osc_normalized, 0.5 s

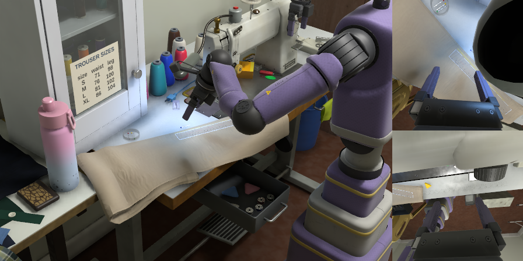R 397 -252 306, 0 0 -100, 0 -100 0, 68. L 417 238 217, 37 14 -92, 29 -96 -3, 68. Camera -397 1188 1020, 53 -63 -57, -76 -65 2

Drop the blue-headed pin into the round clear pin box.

[0.001, -0.004, -0.005, 0.000, 0.000, 0.000, -1.00, 0.087, -0.197, -0.010, -0.011, -0.106, 0.009, -1.00]
